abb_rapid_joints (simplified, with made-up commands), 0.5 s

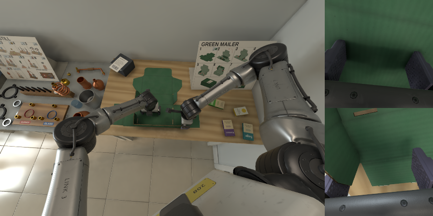R joints 75 53 -124 128 51 -62 31, 306 -241 828, 0 0 -100, 83 -55 0, 94. L joints 73 -5 -117 70 82 -61 48, 463 -101 795, 0 0 -100, -55 -84 0, 94. Torso joints 474. Base. Head -31 69. Camera 208 -29 1517, 31 -19 -93, -52 -85 0
T_ROB_R: MoveAbsJ [74.7,53.3,-124.0,128.1,50.6,-62.1,31.1], v10, fine, tool0;
T_ROB_R: g_MoveTo 94.0;
T_ROB_L: MoveAbsJ [73.4,-5.1,-117.5,70.2,81.7,-60.6,48.3], v10, fine, tool0;
T_ROB_L: g_MoveTo 94.0;
Set_torso [473.6];
Set_base [0.0,0.0,0.0];
Set_head [-31.4,68.8];

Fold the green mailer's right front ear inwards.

T_ROB_R: MoveAbsJ [75.7,50.4,-119.9,120.3,57.9,-61.5,24.4], v150, fine, tool0;
T_ROB_L: MoveAbsJ [73.0,-5.2,-117.6,69.8,81.7,-60.4,48.0], v10, fine, tool0;
